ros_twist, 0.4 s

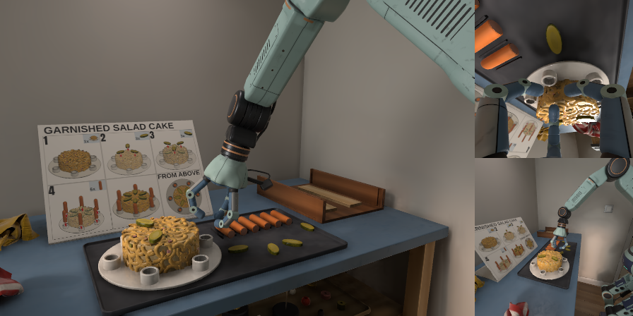R 538 111 74, 13 29 -95, -57 80 17, 35, tips 0 -26 132, 22 13 132, -21 13 132. Base. Camera -111 423 352, 85 -49 -19, -50 -87 1

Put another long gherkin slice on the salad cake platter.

twist: {linear: {x: -0.045, y: -0.092, z: -0.068}, angular: {x: 0.05, y: -0.03, z: 0.24}}
gripper: {position: 0.035}
thumb: {thumb_x: 0.000, thumb_y: 0.000, thumb_z: 0.000}
index: {index_x: 0.000, index_y: 0.000, index_z: 0.000}
middle: {middle_x: 0.000, middle_y: 0.000, middle_z: 0.000}
cmd_vel: {linear: {x: 0.000, y: 0.000}, angular: {z: 0.000}}
